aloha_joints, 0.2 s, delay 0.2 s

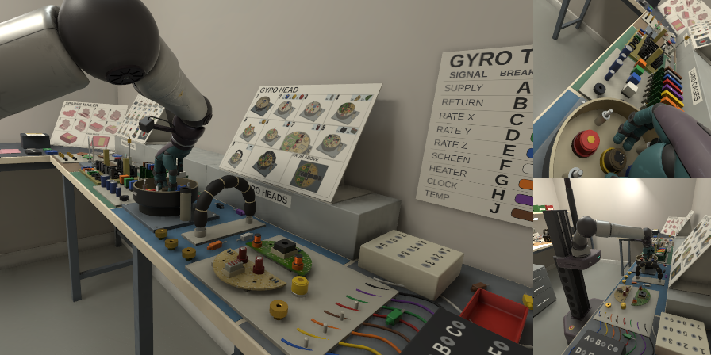R joints 42 67 76 88 -35 54 -58, 551 123 869, -1 0 -100, 7 100 0, 35, tips 15 22 124, 24 71 125, 6 72 125, -10 41 66, -21 39 59. Torso joints 603. Base. Camera 165 -587 1081, 72 66 -21, 68 -73 7
[0.731, 1.176, 1.323, 1.544, -0.603, 0.944, -1.021, 0.36, 0.015, 0.022, 0.124, 0.024, 0.071, 0.125, 0.006, 0.072, 0.125, -0.010, 0.041, 0.066, -0.021, 0.039, 0.059, 0.603, 0.000, 0.000, 0.000]

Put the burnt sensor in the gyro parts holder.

[0.730, 1.179, 1.319, 1.548, -0.606, 0.937, -1.022, 0.28, 0.015, 0.027, 0.124, 0.024, 0.067, 0.125, 0.006, 0.068, 0.125, -0.010, 0.041, 0.065, -0.021, 0.039, 0.059, 0.603, 0.000, 0.000, 0.000]
